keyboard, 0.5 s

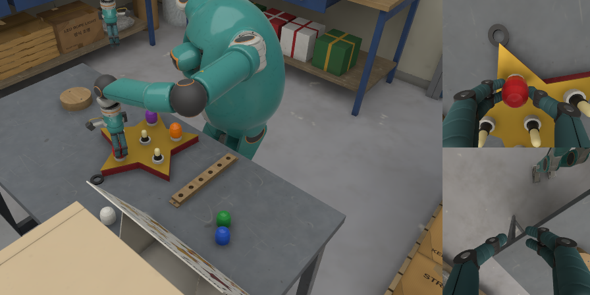R -448 806 1607, 0 100 -1, 27 -1 -96, 30, tips 0 -24 145, 12 23 146, -12 23 147. L -323 878 992, 0 100 -2, -42 1 91, 32, tips 0 25 144, 12 -25 146, -12 -25 146. Base. Camera 948, 1 66 75, 100 -1 0

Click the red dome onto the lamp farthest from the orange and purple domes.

L> r27 l1 z7 thumb 0 29 10 index 0 -24 7 middle 0 -24 7
